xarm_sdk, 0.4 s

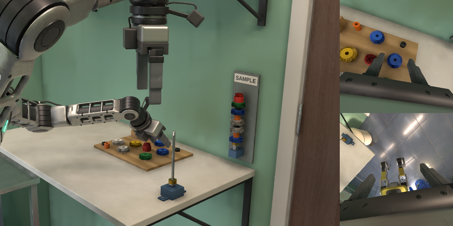R 382 -128 1226, 0 0 -100, 0 -100 0, 110. L 553 483 900, 57 41 -71, 58 -81 0, 57. Base. Camera 225 -895 1402, 24 93 -27, 97 -25 3
right.set_servo_cartesian([382.3, -128.4, 1226.1, -180.0, 0.0, 0.0])
right.set_gripper_position(850)
left.set_servo_cartesian([553.0, 483.4, 900.5, -180.0, -44.9, 35.7])
left.set_gripper_position(440)
base.move(0.0, 0.0, 0.0)

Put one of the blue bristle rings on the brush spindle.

left.set_servo_cartesian([562.1, 489.7, 878.2, -180.0, -44.9, 35.7])
base.move(-0.2, -0.1, 0.0)
